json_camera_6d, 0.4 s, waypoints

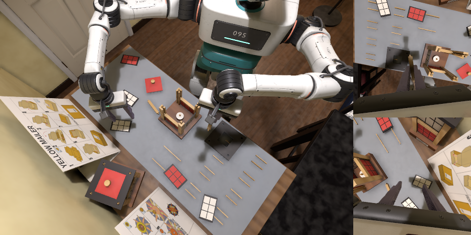R -235 -2 805, 10 40 91, -99 16 4, 72. L 140 3 713, 2 34 94, -93 -34 14, 13. Base. Camera 894, -1 -34 -94
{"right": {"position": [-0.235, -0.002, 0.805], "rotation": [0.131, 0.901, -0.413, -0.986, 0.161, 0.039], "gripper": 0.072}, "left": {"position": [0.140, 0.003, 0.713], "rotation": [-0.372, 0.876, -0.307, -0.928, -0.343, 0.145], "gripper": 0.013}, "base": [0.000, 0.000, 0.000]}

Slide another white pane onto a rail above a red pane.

{"right": {"position": [-0.280, 0.020, 0.869], "rotation": [-0.095, 0.936, -0.340, -0.995, -0.082, 0.050], "gripper": 0.113}, "left": {"position": [0.060, -0.029, 0.728], "rotation": [-0.643, 0.724, -0.251, -0.766, -0.602, 0.224], "gripper": 0.007}, "base": [0.000, 0.000, 0.000]}
